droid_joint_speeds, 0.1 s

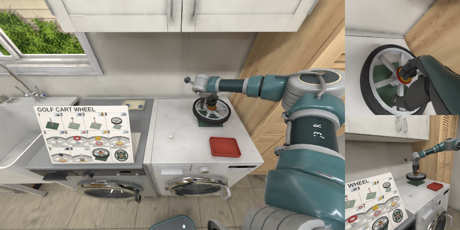R joints 108 53 -122 93 -119 82 -71, 600 -363 994, 2 -3 -100, 43 -90 4, 41, tips 15 18 124, 23 75 125, 8 73 125, -10 40 66, -22 39 60. Torso joints 728. Base. Camera 135 -24 1452, 68 -19 -71, -27 -96 0

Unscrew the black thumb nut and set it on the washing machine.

[0.04, 0.29, -0.02, 0.19, -0.12, 0.00, -0.08, 0.59, 0.000, 0.000, 0.000, 0.000, 0.000, 0.000, -0.005, -0.010, -0.002, 0.000, 0.000, 0.000, 0.000, 0.000, 0.000, 0.003, -0.004, 0.003, -0.02]
